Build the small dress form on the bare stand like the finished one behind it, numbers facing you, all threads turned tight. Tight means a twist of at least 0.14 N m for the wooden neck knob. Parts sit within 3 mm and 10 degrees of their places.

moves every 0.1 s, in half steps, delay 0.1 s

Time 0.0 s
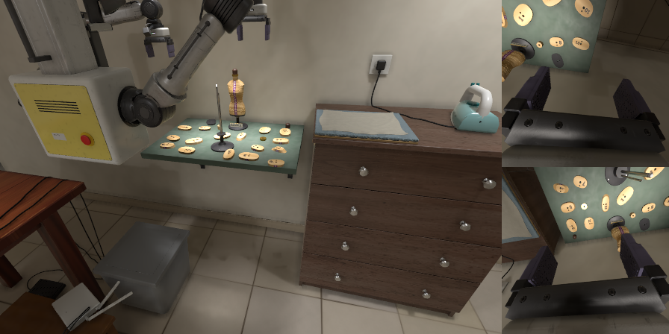C531 R502517518500600500403500525094e485491441 L397534560500600500403500525094e317502552

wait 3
Re504494498 Le498494502
R500502500 L500502500
Re506488496 Le498490506
Re508486496 Le498488506
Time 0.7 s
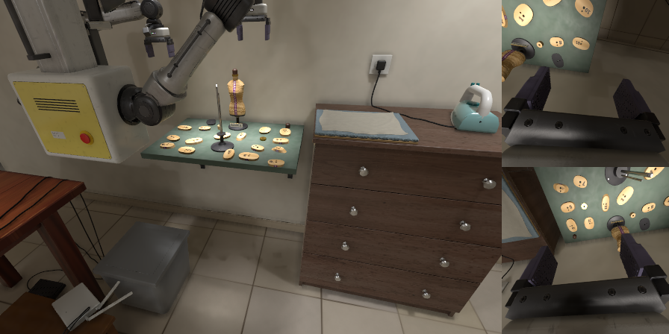C531 R502517518500600500403500525094e485490441 L397534560500600500403500525094e317501553

Re508482494 Le496484508
Re508484494 Le496484508
Re510482494 Le496482508
Re510480494 Le498480508
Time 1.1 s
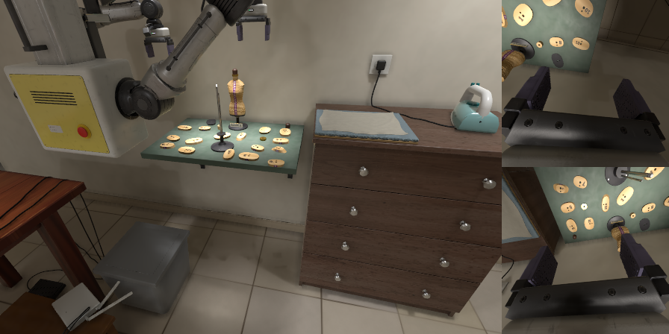C531 R502517518500600500403500525094e487487440 L397534560500600500403500525094e316498554

Re512476494 Le498478510
Re512476494 Le498478510
Re512476494 Le498476510
Re512476496 Le498476510
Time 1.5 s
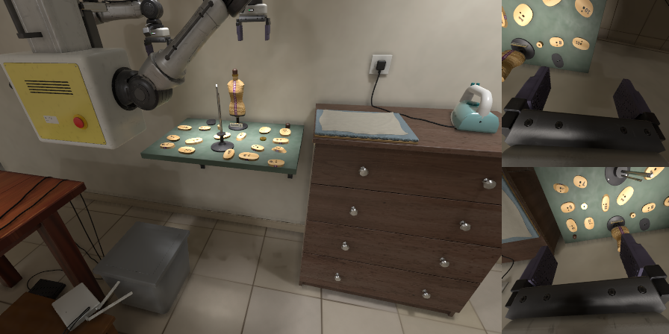C531 R502517518500600500403500525094e489482438 L397534560500600500403500525094e315494556

Re512474496 Le498476510
Re512474496 Le498478510
Re512474496 Le500476510
Re512474498 Le500476510
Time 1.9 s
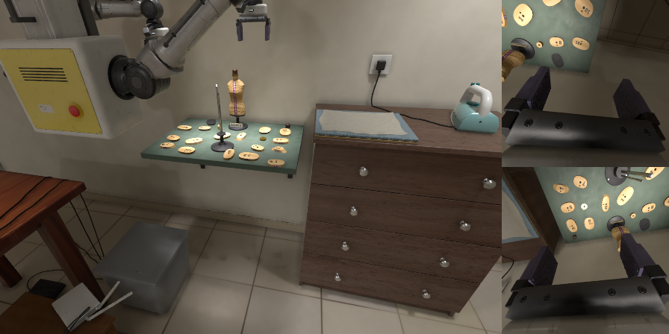C531 R502517518500600500403500525094e492477437 L397534560500600500403500525094e315488559

Re512474498 Le500476510
Re512474498 Le500476510
Re510472500 Le502476510
Re510474500 Le502476510
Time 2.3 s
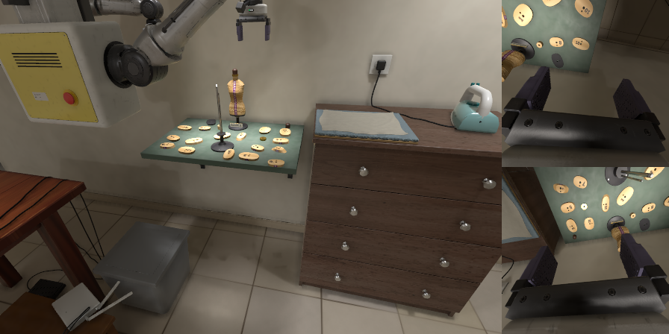C531 R502517518500600500403500525094e494471437 L397534560500600500403500525094e315483561

Re512474500 Le502476508
Re510474500 Le502476508
Re510474502 Le502478508
Re510474502 Le502478508
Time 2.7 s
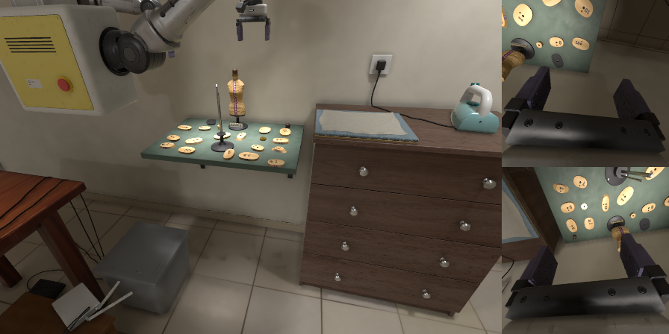C531 R502517518500600500403500525094e496465437 L397534560500600500403500525094e316478563

Re510472502 Le504478508
Re510472504 Le504476508
Re508476504 L500498500e504480506
Re506482502 Le502486506
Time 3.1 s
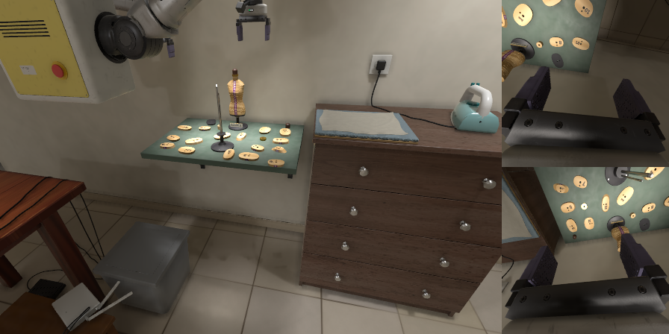C531 R502517518500600500403500525094e499459438 L397534560500600500403500525094e317473564

R500498500e506486502 Le502488504
Re504486502 Le502488502
hold
Re502492502 L500498500e500494502
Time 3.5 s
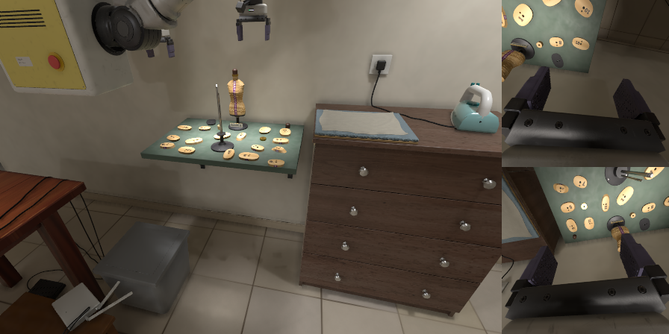C531 R502517518500600500403500525094e500455438 L397534560500600500403500525094e317470565

Le500494502
hold
hold
hold
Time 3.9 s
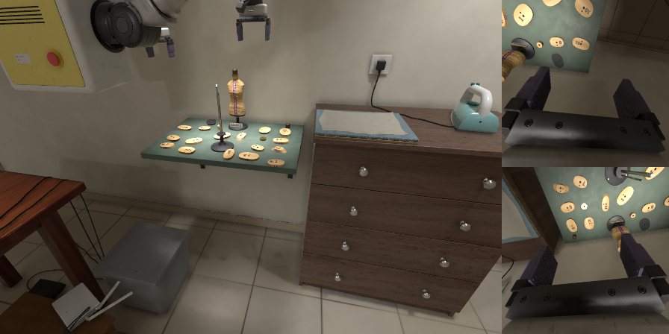C531 R502517518500600500403500525094e500454438 L397534560500600500403500525094e317469566

hold
B500499499
B500496491
B500491478
B500485463
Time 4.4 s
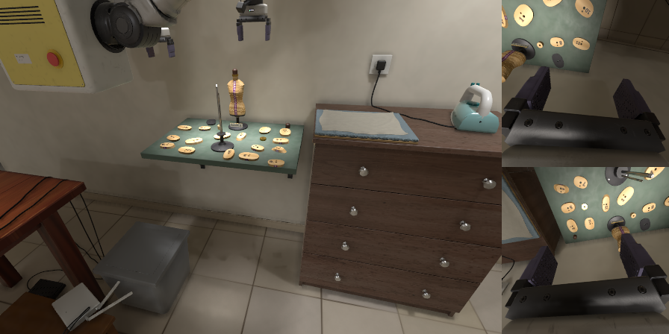C531 R503517517500600500404500526094e501454437 L398534559500600500404500526094e319469566

B501478451
B502474440
B503470433
B505469428
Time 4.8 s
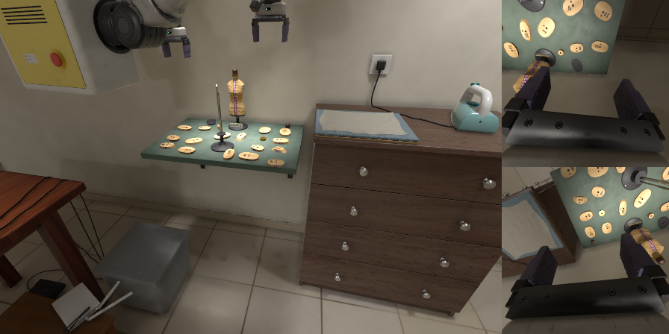C531 R519517494500600500408500540094e505454415 L421534551500600500408500540094e344469568

B507469428
B508470429
B508473435
B508478444
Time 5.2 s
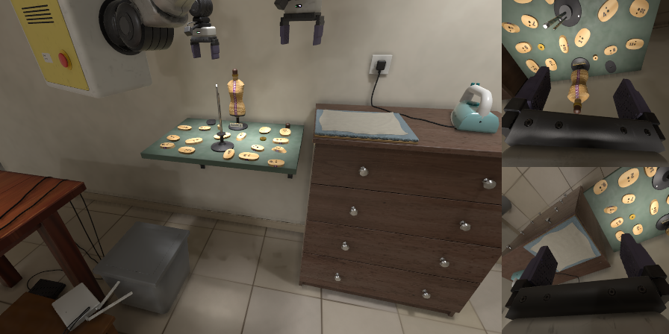C531 R538517457500600500419500559094e508454383 L455534534500600500419500559094e383469568

B508483455
B507488467
B504493481
hold
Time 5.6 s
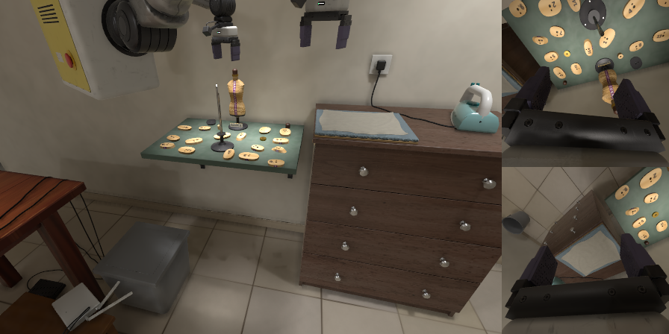C531 R546517433500600500428500570094e506454364 L475534520500600500428500570094e409469564

hold
hold
hold
hold
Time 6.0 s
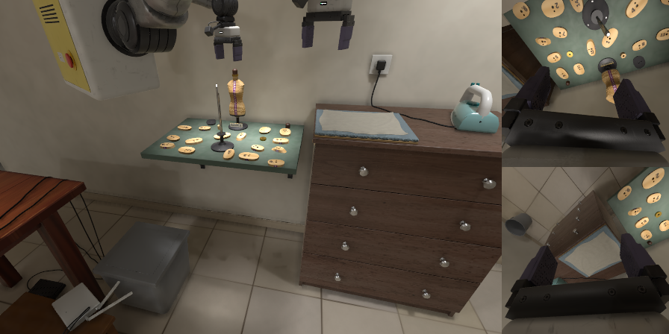C531 R546517431500600500429500570094e505454363 L476534519500600500429500570094e411469564

hold
L500500500500538500500
L500500500500578500500
L500500500500592500500e500520508
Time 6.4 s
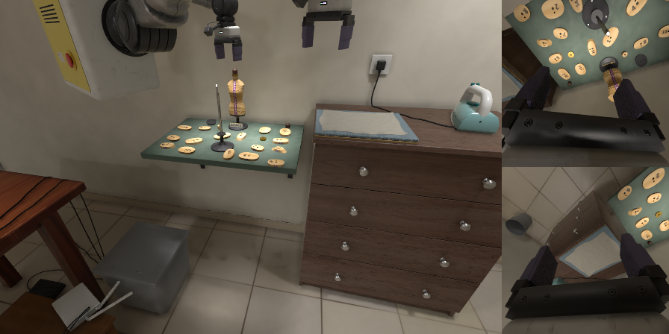C531 R547517431500600500429500570094e505454363 L476534519500600500437500578094e411470564

L500500500500592500500
L500500500500592500500
L500500500500592500500e502514504
L500500500500592500500
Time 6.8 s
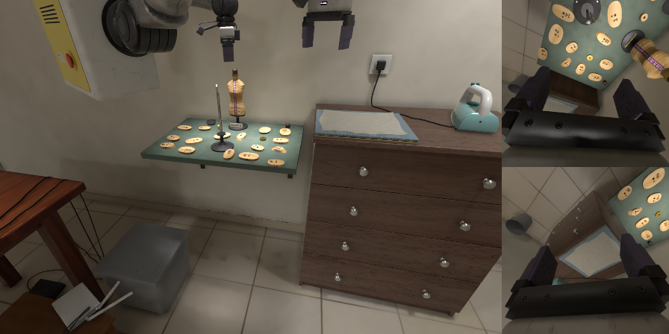C531 R547517431500600500429500570094e505454363 L476534519500600500501500600094e411475566

L500500500500592500500
L500500500500592500500
L498502502500586500478e500512504
L490516516502558502500
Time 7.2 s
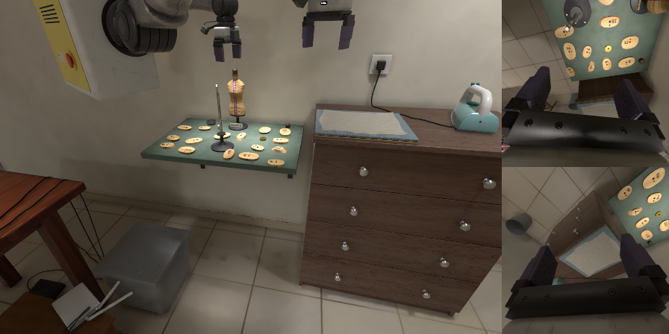C531 R547517431500600500429500570094e505454363 L476534519500600500565500576094e411479567

L480532534504530504500
L464544550506522502500
L452548560504528502500
L440548566502532502500
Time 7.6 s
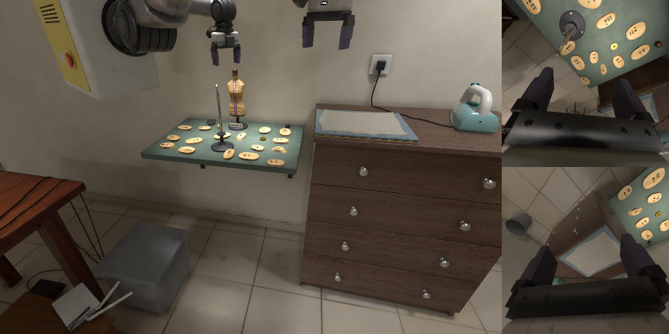C531 R547517431500600500429500570094e506454362 L472540526499600503586500551081e407482571

L434542568502532500500e422522542
L430538570504524500500e420516536
L430536572506514502500e418514532
L434542576510510504500e428512524
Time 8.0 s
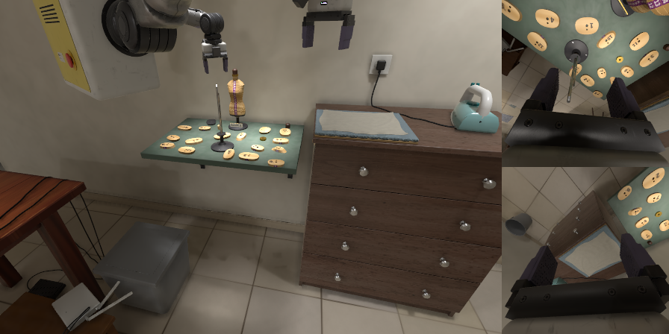C531 R547517431500600500429500570094e505454362 L458549541499600505595499531072e390488581

L438546578514510506500
L446552580520516506500
L452558580524520506500
L460566578524522504500
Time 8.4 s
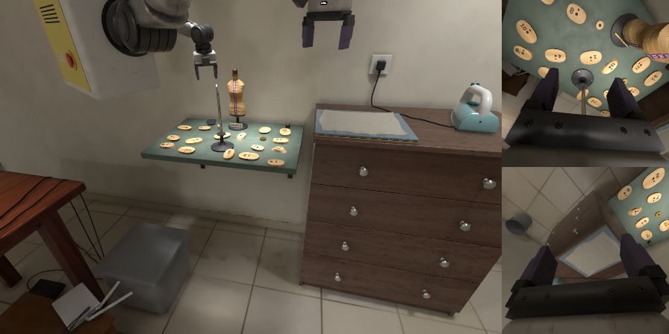C531 R547517431500600500429500570094e505454362 L445559558497599515598500521072e376491585

L466570578524520504500
L472576574526516502500e482528504
Re500500500 L478580572528512502500e494530502
Re500500498 L490582568530506502500e512540500
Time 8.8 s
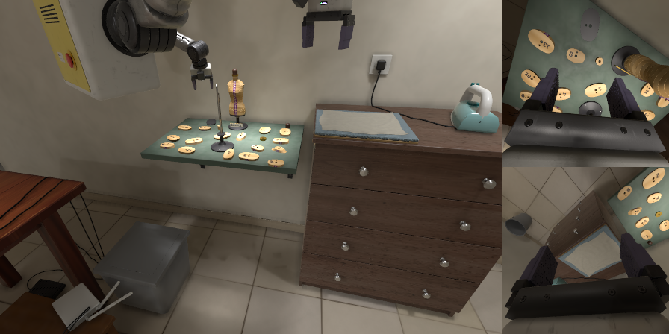C531 R547517431500600500429500570094e505454363 L437575575498594534600500507072e369497587

L500584564532500502500e528548496
L510582558534496500500e548554490
L516576550536492500500e548566486
L516570542538492502500e544576482
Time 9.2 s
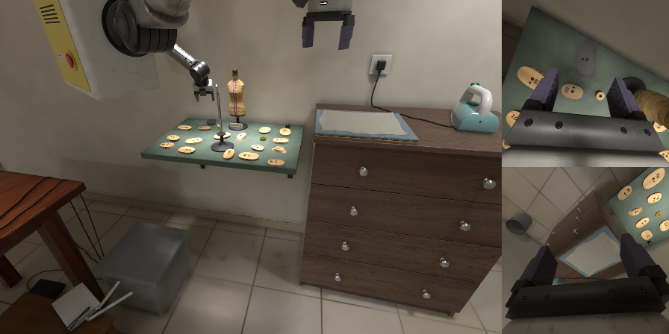C531 R547517431500600500429500570094e506454362 L436593589497584555600501505072e375507586

L510564534536492502500e544572478
L506554526532496502500e540558478
L504544520526498502500e526552480
L502534510518500500500e514548484
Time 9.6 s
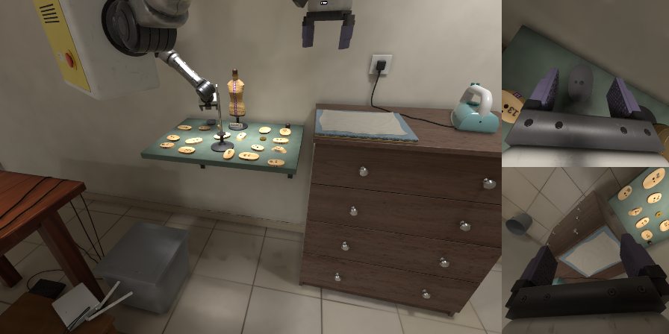C531 R547517431500600500429500570094e506454362 L438607597492567574600501510072e383522582

L500524504512500500500e506536488
L500512502e500518494
hold
hold
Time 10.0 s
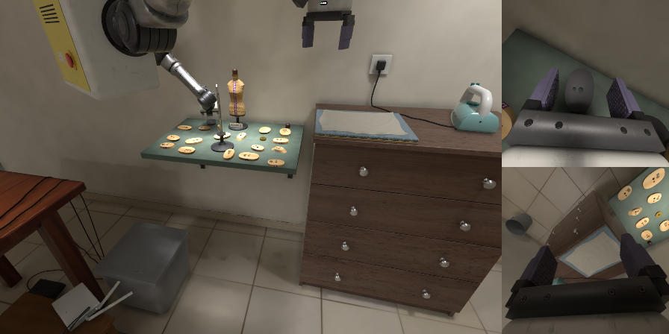C531 R547517431500600500429500570094e506454362 L438612599492559580599500510072e385529579

hold
L496518506
L494538510500498500495
L494550506
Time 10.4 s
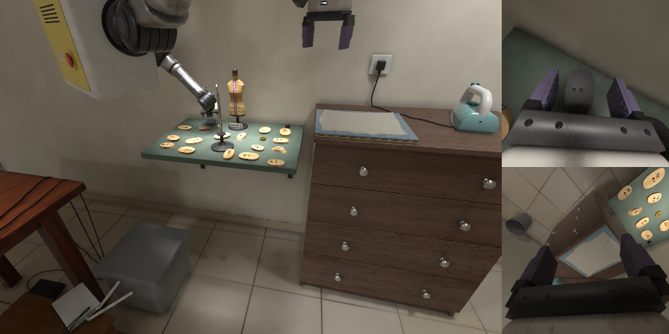C531 R547517431500600500429500570094e506454362 L438615600491559580599500510072e385530579

L498548500
L500538498
L500524500
L500512500
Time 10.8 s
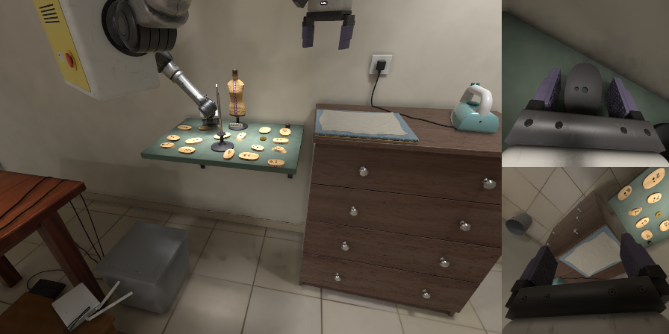C531 R547517431500600500429500570094e506454362 L438624600491559580599500511067e387537576

hold
hold
L500498500500500500494
hold
L500500500
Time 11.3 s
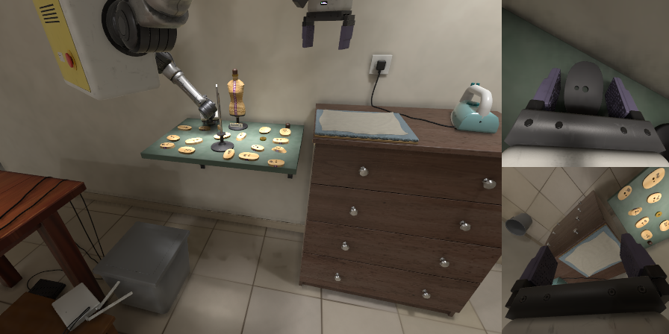C531 R547517431500600500429500570094e506454362 L438625600491559580599500511065e387538575

L500500500500500500494
hold
L500500500500500500494
hold
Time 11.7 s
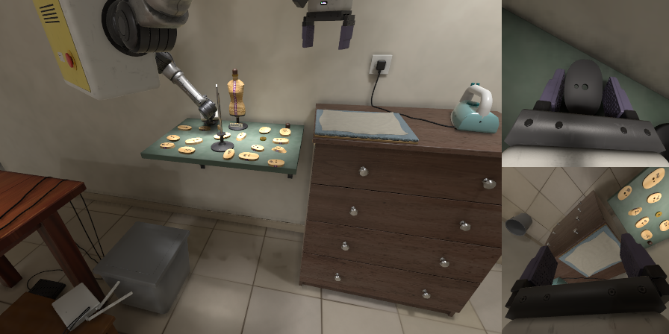C531 R547517431500600500429500570094e506454362 L438625600491559580599500511056e387538575

L500500500500500500494
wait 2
L504476496500504500500
L508450492500512500500
L514432488500522500500
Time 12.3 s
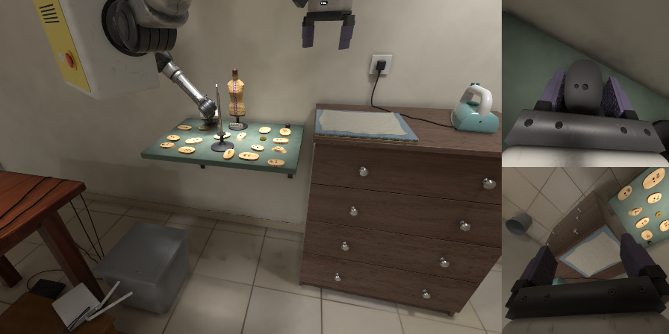C531 R547517431500600500429500570094e506454362 L438621599493559580600500509056e386537576

L518428482500530500500e464456526
L524428478500536500500e464456524
L526434478500538500500
L528438478500538500500
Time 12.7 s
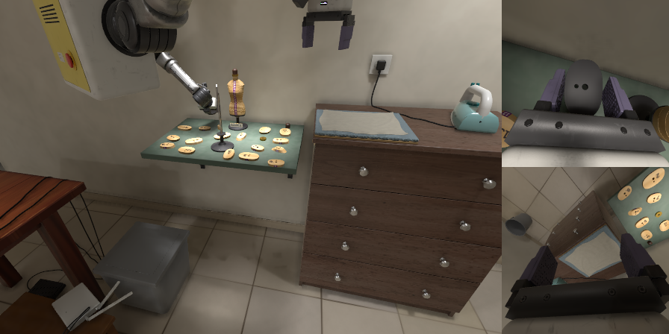C531 R547517431500600500429500570094e506454362 L442606595512559580599500485056e380527581

L526442474498536500500
L524444462496536502500e468470512
L524444450494536502500e468476510
L526442436492536502500
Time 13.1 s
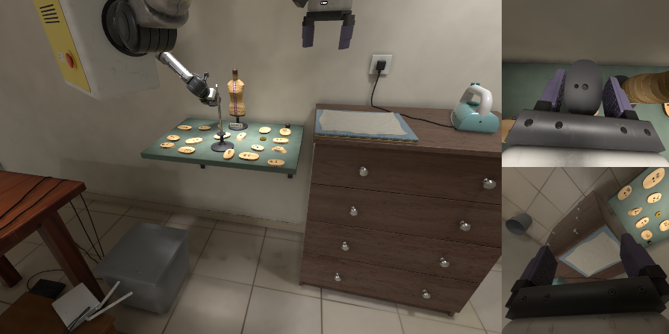C531 R547517431500600500429500570094e506454362 L448593588533561572591500458056e374518585

L530438424492536504500
L532434422494536506500
L536432422494536504500
L536432428496536504500
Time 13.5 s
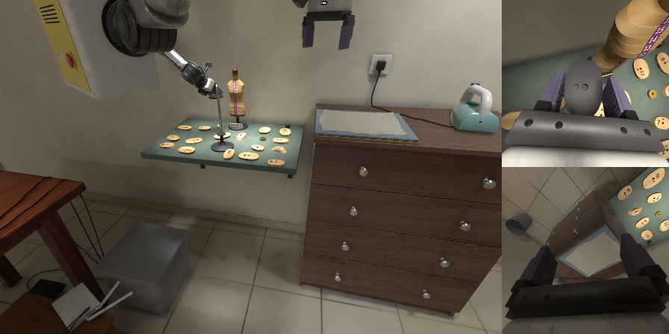C531 R547517431500600500429500570094e506454362 L454579572549566557576500435056e373510586

L536432432498538502500
L534434436498538500500
L530440438498538500500e514446496
L526444440500538500500e514450494
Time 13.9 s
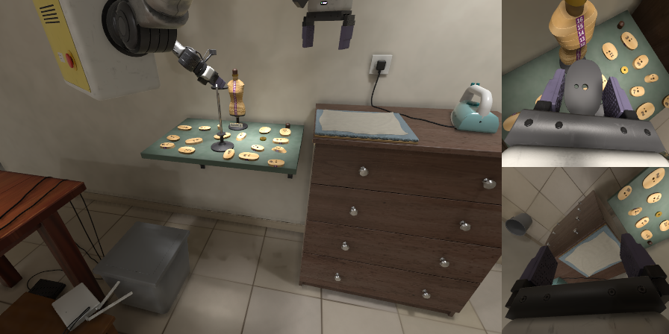C531 R547517431500600500429500570094e506454362 L462565557562567540555500416056e376500586

L522450442500536500500
L516456444500536498500
L514460446500538496500
L508468450500538496500
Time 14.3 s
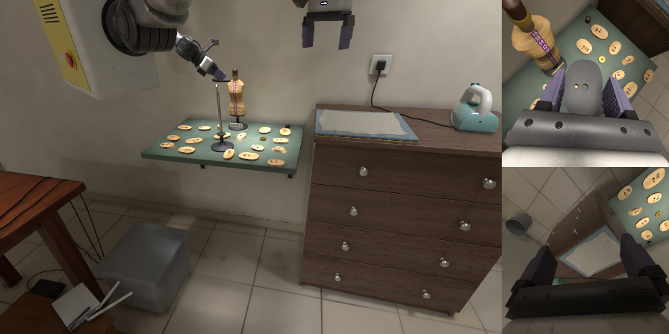C531 R547517431500600500429500570094e506454362 L466554544571567522530500404056e378490585

L504474450502538496500
L500480450502536496500
L498484448500536494500
L496490448498536492500
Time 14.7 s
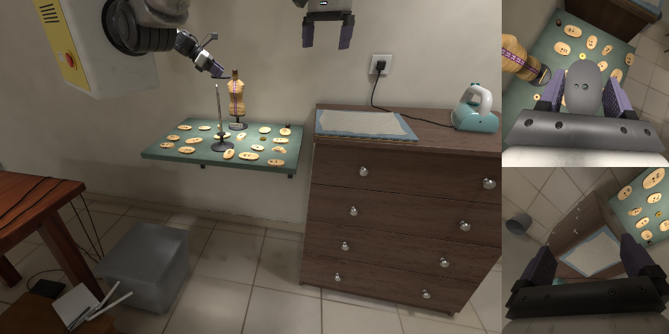C531 R547517431500600500429500570094e506454362 L466549533577564502502501400056e378485584

L492494448498536492500
L490502450498530494500
L490506454498524494500
L492508462500518496500
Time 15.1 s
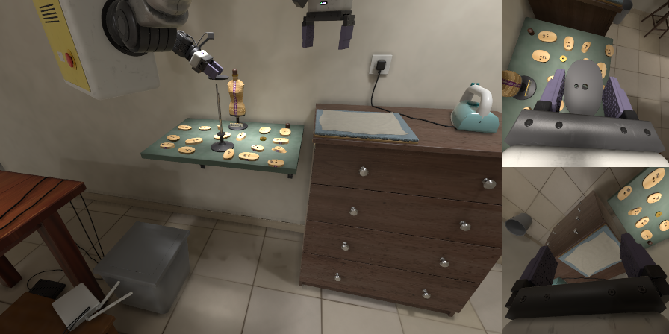C531 R547517431500600500429500570094e506454362 L465548522578560482478500403056e377486584

L492510472500512498500
hold
hold
L500500500500500500500
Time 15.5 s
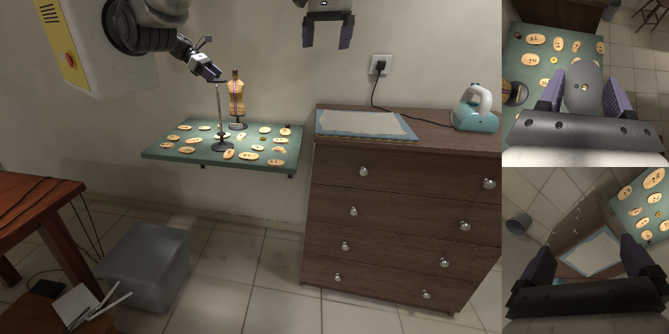C531 R547517431500600500429500570094e506454362 L463550517577559476470500404056e379489584

hold
hold
L500504502
L498508502
L498510502
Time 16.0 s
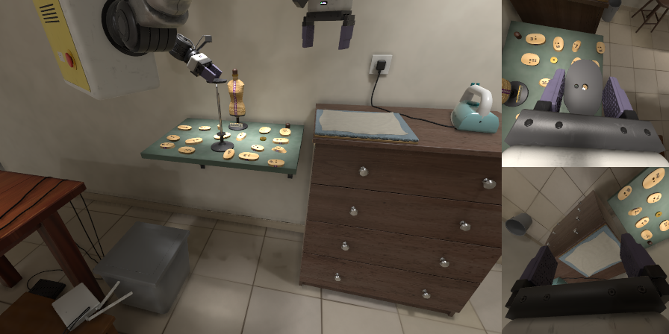C531 R547517431500600500429500570094e506454362 L463550517577559476470500405056e379489584

L498512500
L500514500
L500512500
L500508500
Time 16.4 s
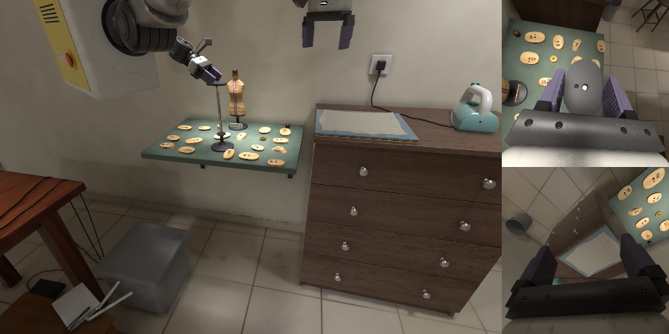C531 R547517431500600500429500570094e506454362 L463553517577559476470500404056e379492585

hold
hold
hold
L500502500500498500500
L500506500
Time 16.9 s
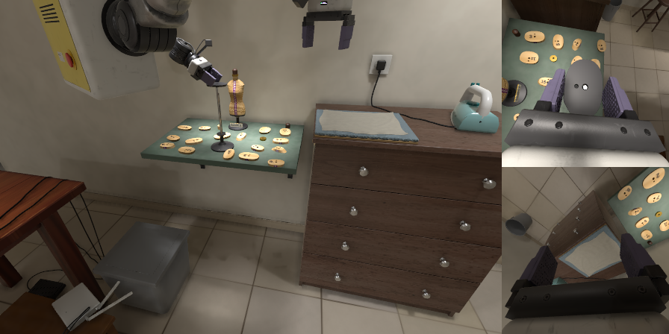C531 R547517431500600500429500570094e506454362 L463554517577559476471500404056e379493585

L500512500500498500500
L498516500
hold
L500504500
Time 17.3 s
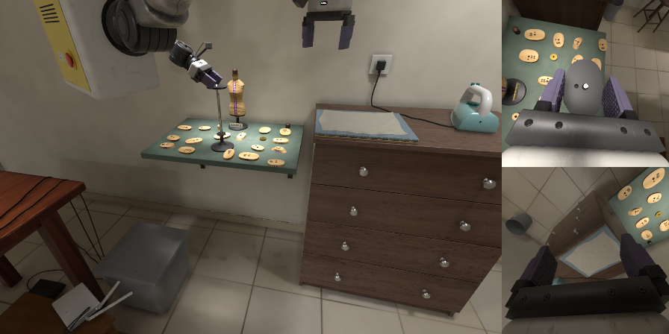C531 R547517431500600500429500570094e506454362 L463556517577559477472500404056e379495585

hold
hold
L500522500
L500548500
L500572500
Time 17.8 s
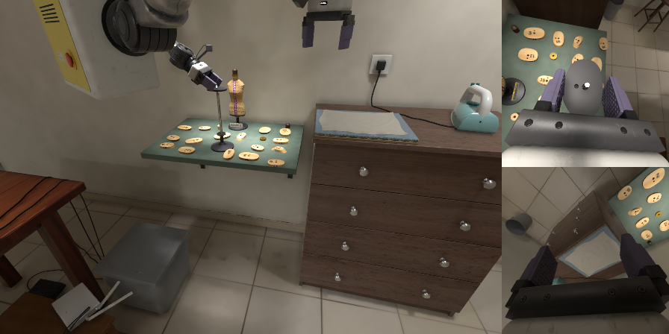C531 R547517431500600500429500570094e506454362 L463560517577559477472500404056e379497585

L500588500
L500600500
L500604500
L500604500
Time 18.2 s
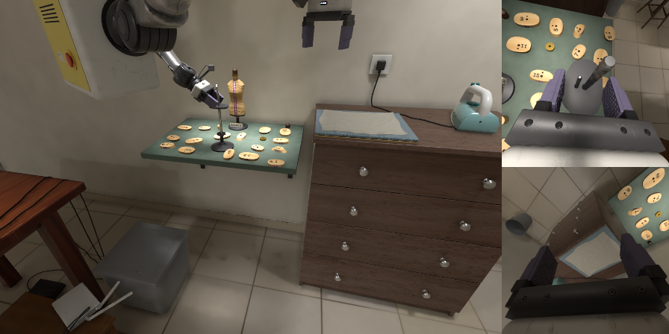C531 R547517431500600500429500570094e506454362 L463580517578559477472500404056e379514584

L500602500
L500590500
L500576500
L500554500
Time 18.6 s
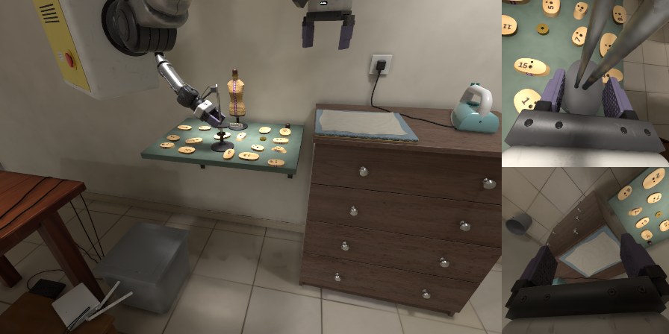C531 R547517431500600500429500570094e506454362 L463601517577559477472500404056e378532580

L500536500500500500511
L500518500
hold
hold
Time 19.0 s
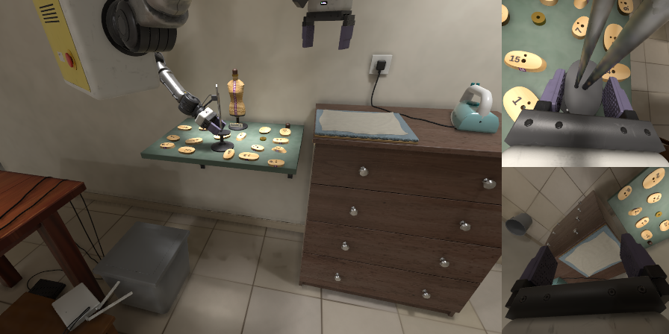C531 R547517431500600500429500570094e506454362 L463607517577559477472500404060e377539577

hold
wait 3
L500502500
R500502500
Re504492500 Le496498496
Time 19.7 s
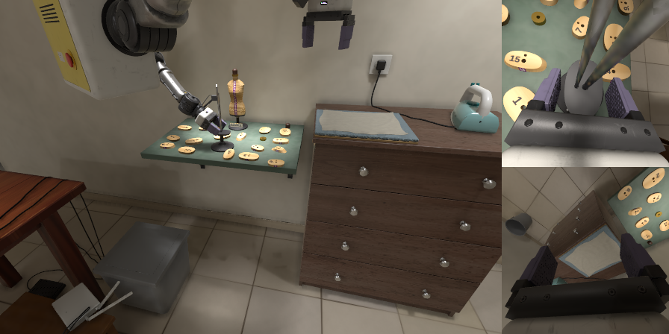C531 R547517431500600500429500570094e506454362 L463608517577559477472500404067e377539577

Re506484502 Le496496492
Re508480502 Le494494490
Re510480502 Le496494488
Re510476502 Le494492486
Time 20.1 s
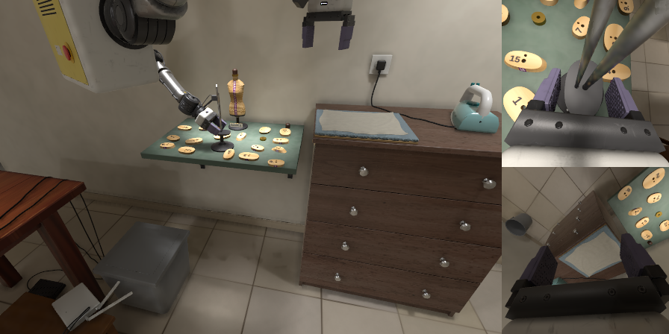C531 R547517431500600500429500570094e507451363 L463607517577559477472500404067e376538576

Re510476502 L500502502e494492484
Re512476502 Le494490484
Re512474504 Le494490482
Re512474504 Le494490482
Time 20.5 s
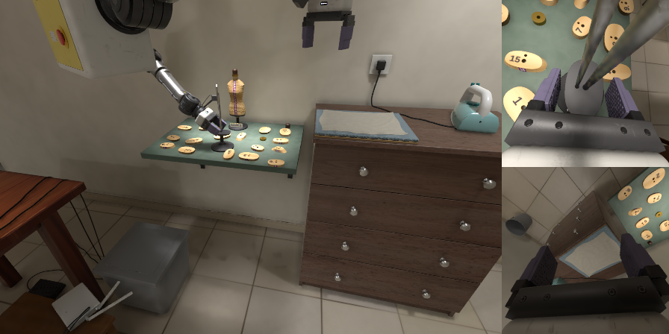C531 R547517431500600500429500570094e509446363 L463608517577559477471500404067e375536573

Re510476504 Le494490482
Re510478504 Le494490484
Re508482504 Le496492486
R500498500e506486502 L500498500e496494490
